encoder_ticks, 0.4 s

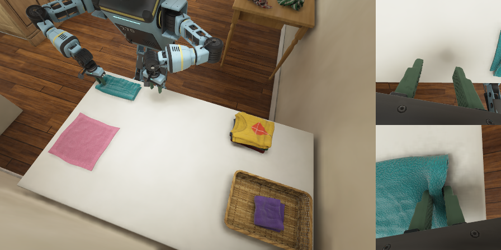R joints 120 36 -110 114 85 -64 77, 435 -112 16, -1 15 -99, 2 -99 -15, 18. L joints 126 62 -95 121 94 -89 48, 431 284 137, 0 -1 -100, -19 -98 1, 46. Torso joints 391. Base. Camera 1007 645 969, -45 -12 -88, -34 94 5
3410,2454,794,3347,3019,1323,2929,18,3479,2758,966,3429,3119,1032,2595,46,391,0,0,2048

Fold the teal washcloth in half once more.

3389,2479,806,3352,3019,1365,2905,10,3480,2758,966,3429,3119,1032,2594,46,391,0,0,2048
